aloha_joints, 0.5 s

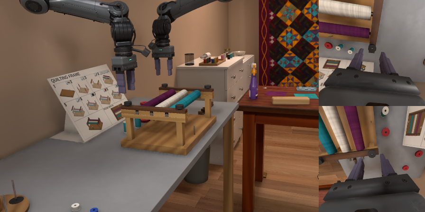R joints 11 55 -41 105 -72 -40 170, 318 -326 1031, 1 0 -100, 83 55 1, 48. L joints 53 -3 -116 101 -75 -41 -135, 144 -35 1029, 0 0 -100, -46 89 0, 48. Torso joints 746. Base. Camera -883 490 1262, 81 -53 -26, -56 -83 -6
[0.918, -0.050, -2.030, 1.771, -1.309, -0.718, -2.353, 0.51, 0.186, 0.956, -0.709, 1.824, -1.260, -0.702, 2.976, 0.51, 0.746, 0.000, 0.000, 0.000]

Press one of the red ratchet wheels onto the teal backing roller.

[0.931, -0.056, -2.033, 1.784, -1.319, -0.705, -2.329, 0.51, 0.192, 0.961, -0.704, 1.834, -1.281, -0.696, 2.993, 0.51, 0.746, 0.000, 0.000, 0.001]
